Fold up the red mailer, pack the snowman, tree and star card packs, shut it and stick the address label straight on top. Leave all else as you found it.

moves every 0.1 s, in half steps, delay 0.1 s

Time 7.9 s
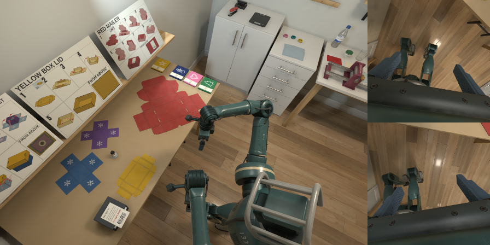C556 R537726371500600501513499599110e606688395 L521719300500600501513499599110e529676225

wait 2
B501497499
B502494497
B503490495
B503487494
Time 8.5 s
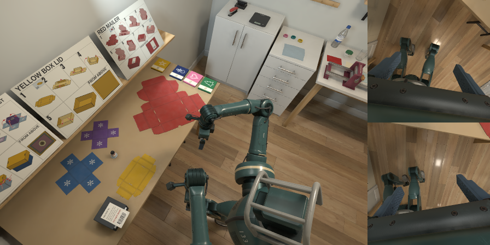C556 R537726373501600501514499599110e606688396 L520719302500600501513499599110e528676227

B504485493
B505482492
B506479490
B507476489
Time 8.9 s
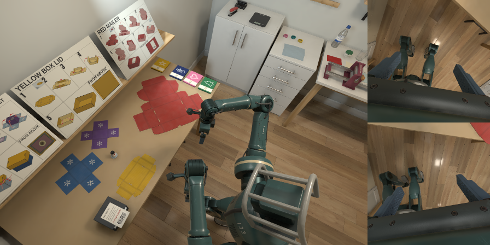C556 R538726381501600501516499599110e608688402 L520719311500600501515499599110e527676235

B508474488
B508472487
B508470486
B509468485
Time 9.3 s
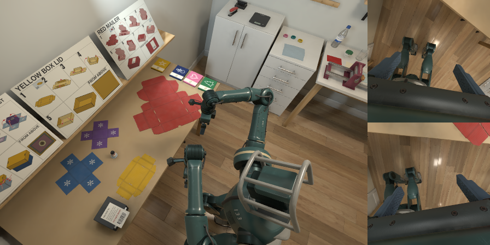C556 R541726398501600501520499598110e612688416 L520719328500600501520499598110e523676253

B510466484
B510465483
B510463483
B511462483
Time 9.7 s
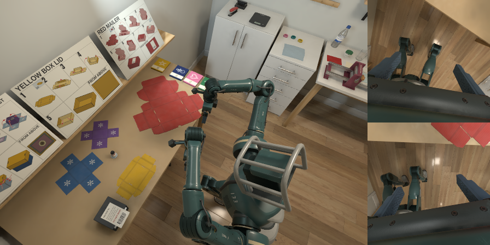C556 R545727414501600501524499597110e616688427 L521719345500600501524499597110e521676267

B511461482
B511460481
B511459481
B511459481
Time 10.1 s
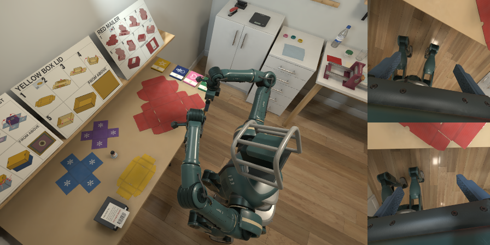C556 R550726434501600501530499596110e622688444 L523719367500600501529499596110e519676289

B511460481
B511460481
B511460482
B511461482
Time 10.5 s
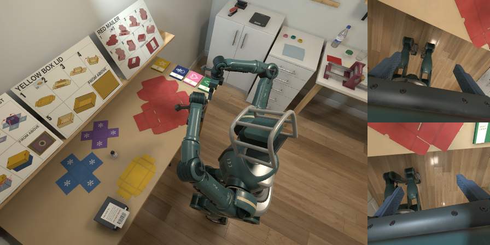C556 R558726455501600501535499594110e630688460 L526719389500600501534499594110e518676312

B511462482
B511463483
B510464484
B509466484
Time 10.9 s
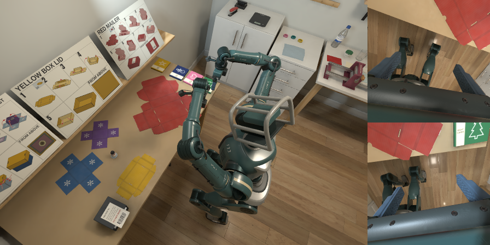C556 R565727474501600501540499592110e637688476 L530719410500600501539499592110e518676333

B509468485
B509471486
B508473487
B507475488
